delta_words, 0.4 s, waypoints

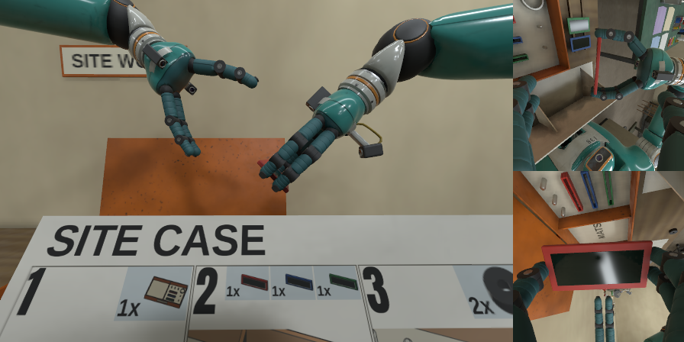R 35 24 278, -70 70 11, -17 -1 -99, 105, tips 0 -62 146, 12 60 147, -12 60 147. L -63 -66 294, 72 69 -12, 68 -73 -7, 126, tips 0 75 145, 12 -74 147, -12 -74 147. Base. Head 0 5. Camera 307, 0 9 100, 100 0 0

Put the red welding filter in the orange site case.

R right 1 up 1 tipaway 0 close 15t500511501i500492501m500492501 L right 10 down 8 away 2 tipaway 1 cw 1 tipleft 1 B500500500 E500501
